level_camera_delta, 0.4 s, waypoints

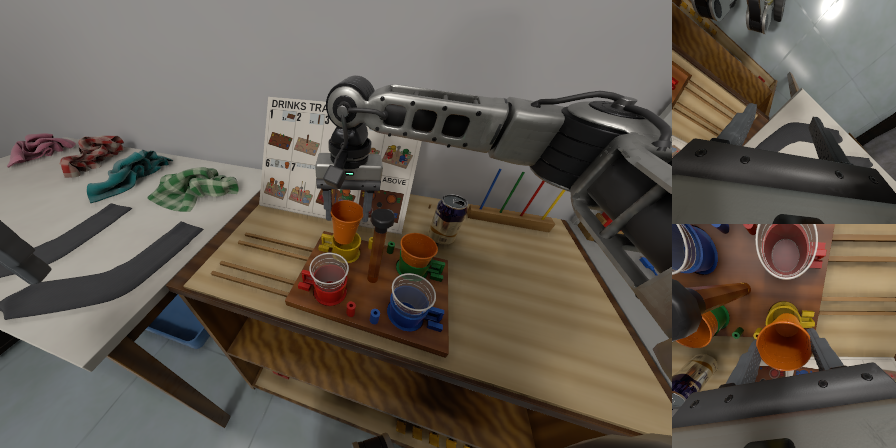R 23 306 379, 0 100 0, -100 0 7, 63. L -360 202 148, 0 100 0, -98 0 -22, 75. Base. Head -13 41. Camera 445, 0 66 75, 100 0 0

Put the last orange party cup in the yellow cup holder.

R501536500502500499499 L500500500 B500500500
